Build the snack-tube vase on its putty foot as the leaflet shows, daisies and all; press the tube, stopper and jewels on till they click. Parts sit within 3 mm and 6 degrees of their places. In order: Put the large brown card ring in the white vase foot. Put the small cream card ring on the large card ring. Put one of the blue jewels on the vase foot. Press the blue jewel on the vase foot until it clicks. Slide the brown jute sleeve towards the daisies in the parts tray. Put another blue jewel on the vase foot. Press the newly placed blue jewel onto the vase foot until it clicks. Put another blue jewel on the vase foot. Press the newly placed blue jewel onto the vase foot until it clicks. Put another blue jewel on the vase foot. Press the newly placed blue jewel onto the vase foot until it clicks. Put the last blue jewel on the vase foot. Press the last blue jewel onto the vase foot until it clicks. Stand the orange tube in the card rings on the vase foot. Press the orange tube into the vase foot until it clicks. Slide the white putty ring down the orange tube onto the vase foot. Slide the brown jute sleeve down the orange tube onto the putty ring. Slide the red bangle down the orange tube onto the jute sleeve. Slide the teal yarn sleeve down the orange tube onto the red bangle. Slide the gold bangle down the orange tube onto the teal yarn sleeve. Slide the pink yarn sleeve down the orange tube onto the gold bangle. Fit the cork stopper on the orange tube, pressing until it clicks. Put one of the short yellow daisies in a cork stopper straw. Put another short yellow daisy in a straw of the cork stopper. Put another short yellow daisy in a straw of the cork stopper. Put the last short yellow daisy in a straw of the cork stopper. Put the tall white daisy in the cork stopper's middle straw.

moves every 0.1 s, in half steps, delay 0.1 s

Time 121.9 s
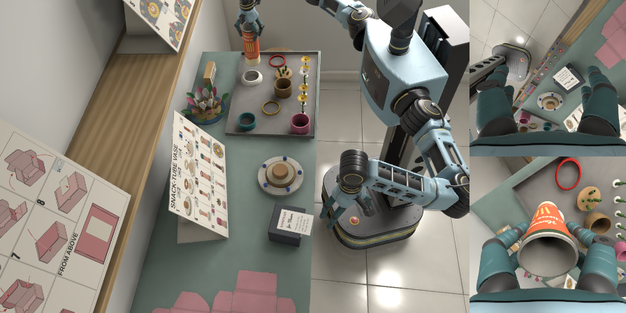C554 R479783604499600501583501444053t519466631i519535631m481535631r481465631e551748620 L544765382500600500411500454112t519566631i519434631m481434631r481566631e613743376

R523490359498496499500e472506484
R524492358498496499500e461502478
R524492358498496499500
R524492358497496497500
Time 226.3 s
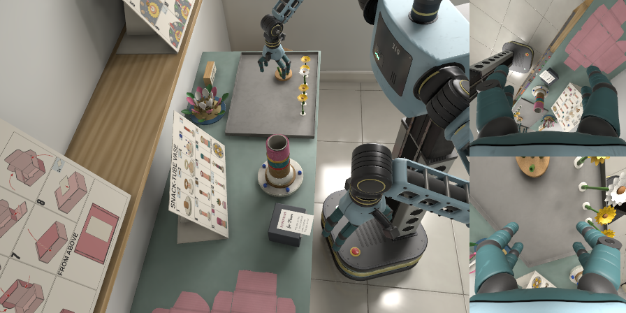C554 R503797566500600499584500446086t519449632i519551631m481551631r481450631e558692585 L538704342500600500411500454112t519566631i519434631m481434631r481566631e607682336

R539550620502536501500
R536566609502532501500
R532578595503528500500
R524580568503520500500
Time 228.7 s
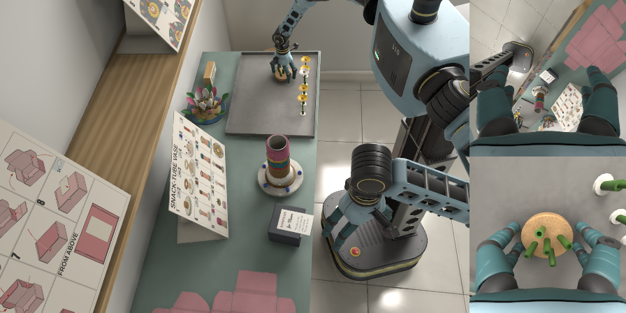C554 R512834596500600500563500423078t519453632i519547632m481547631r481453631e546714574 L538704342500600500411500454112t519566631i519434631m481434631r481566631e607682336

Rt500502500i500496500m500496500r500504500
Rt500506499i500488499m500488499r500512499
Rt500511499i500480498m500480498r500520498
Rt500512499i500479498m500480498
Ri500480498r500520498
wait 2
R500470500
R500440500
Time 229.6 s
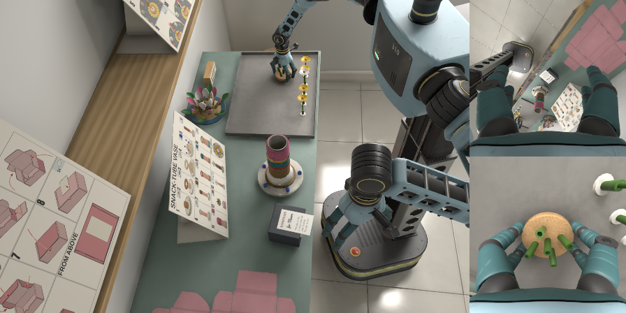C554 R512834596500600500563500423065t519459631i519541631m481541631r481459631e546714574 L538704342500600500411500454112t519566631i519434631m481434631r481566631e607682336

R500402500500500500500
R503382497
R504374483500496500500
R503378463498490499500
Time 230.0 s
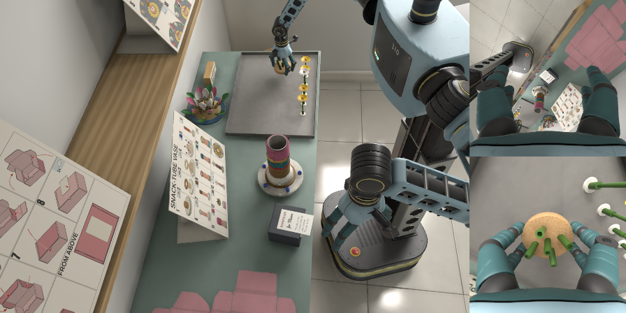C554 R512820596500600500564500423065t519459631i519541631m481541631r481459631e550701581 L538704342500600500411500454112t519566631i519434631m481434631r481566631e607682336

R499392431498482499500
R495408407500474500500
R492426386500468500500
R490440373500464500500
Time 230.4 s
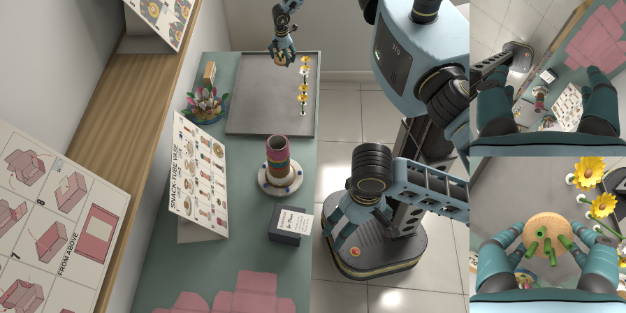C554 R512802587500600500570500429065t519459631i519541631m481541631r481459631e563691587 L538704342500600500411500454112t519566631i519434631m481434631r481566631e606682336

R492450367498462499500
R493456363498462499500
R495460361498462499500
R495462361500462500500
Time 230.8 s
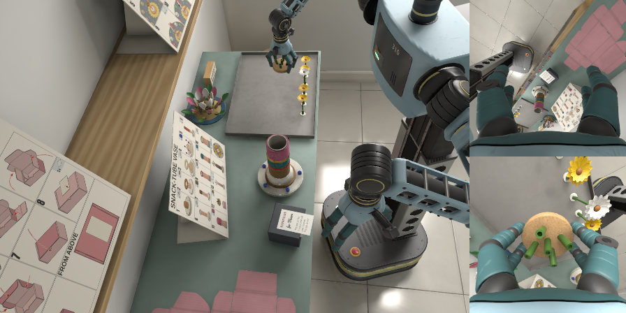C554 R510793565500600500583500445065t519459631i519541631m481541631r481459631e565690587 L538704342500600500411500454112t519566631i519434631m481434631r481566631e606682336

R493464363499462502500
R493464363499462502500
R492464362498462499500e427512475
R495464361498462499500e415508464
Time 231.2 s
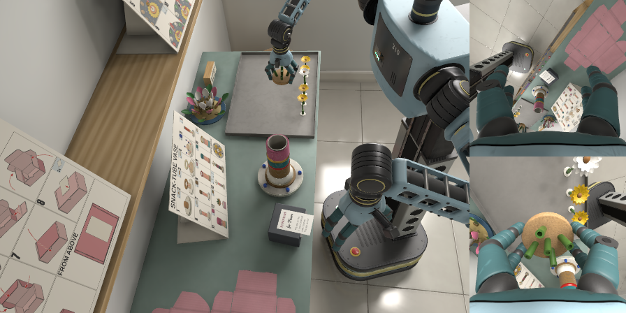C554 R508786539500600501594500467065t519459631i519541631m481541631r481459631e554692584 L538704342500600500411500454112t519566631i519434631m481434631r481566631e606682336

R493462363498462499500e408508453
R493462363500462500500
R493462363499462502500
R493464363499462502500
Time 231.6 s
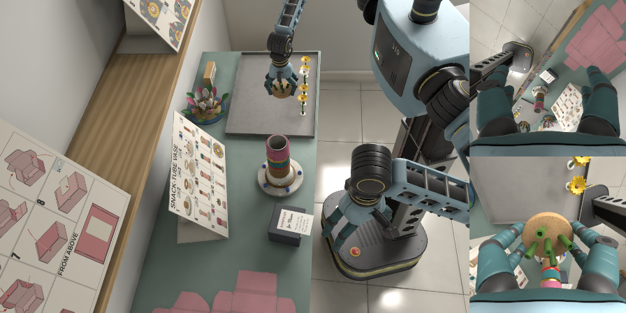C554 R507781519500600501599500486065t519459631i519541631m481541631r481459631e542693578 L538704342500600500411500454112t519566631i519434631m481434631r481566631e607682336

R493464363497462500500
R495464364498462499500
R495462361498462499500e417496397
R495462361499462502500
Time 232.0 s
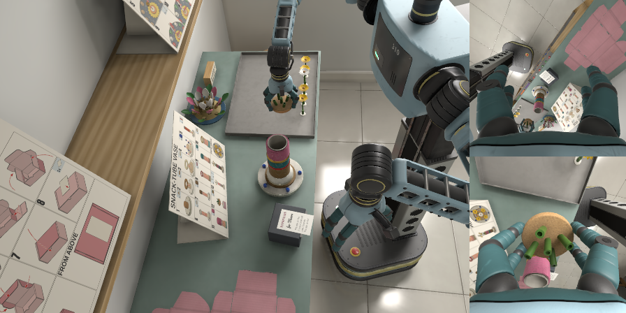C554 R505775496500600500600500508065t519459631i519541631m481541631r481459631e527695564 L538704342500600500411500454112t519566631i519434631m481434631r481566631e607682336

R495464364499462502500
R495468364499462502500
R495476364497462500500
R495486370497464500500
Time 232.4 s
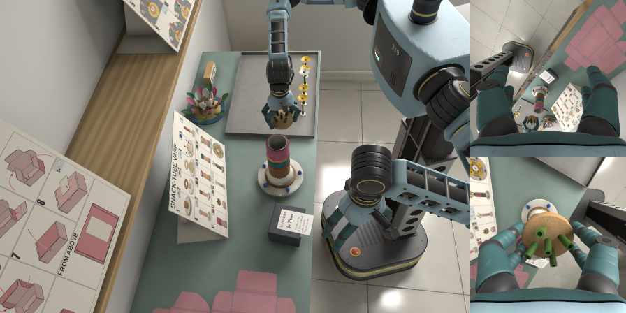C554 R504769472500600501595500530065t519459631i519541631m481541631r481459631e515694545 L538704342500600500411500454112t519566631i519434631m481434631r481566631e607682336

R498506398497472500500
R499520431499480502500
R500522466
hold
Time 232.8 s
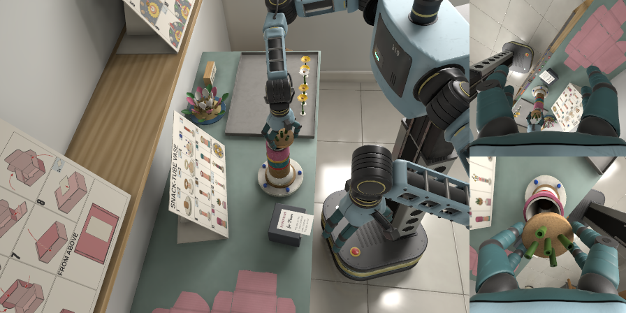C554 R503769453501600501588499547065t519459631i519541631m481541631r481459631e511696527 L538704341500600500411500454112t519566631i519434631m481434631r481566631e607682336

hold
hold
hold
hold
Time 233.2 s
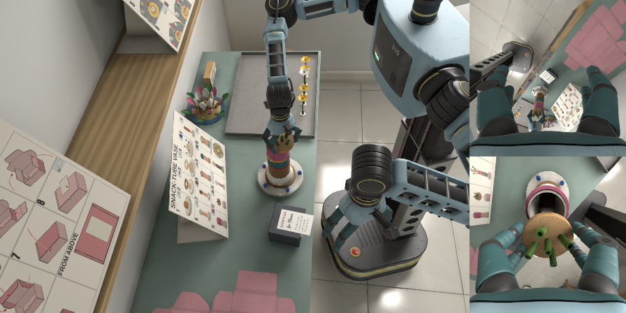C554 R503771451500600500588500548065t519459631i519541631m481541631r481459631e511697525 L538704342500600500411500454112t519566631i519434631m481434631r481566631e607682336

R491506516498500499500
R484514531
R479520540496502499500
R479522540
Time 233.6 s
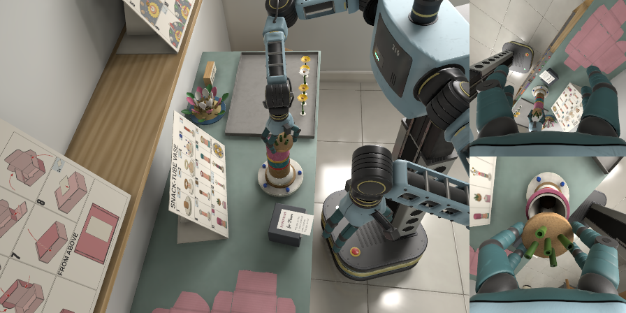C554 R501772454501600500588500548065t519459631i519541631m481541631r481459631e511698529 L538704341500600500411500454112t519566631i519434631m481434631r481566631e607682336

R487522528
R494520516
R500520506
R502518501
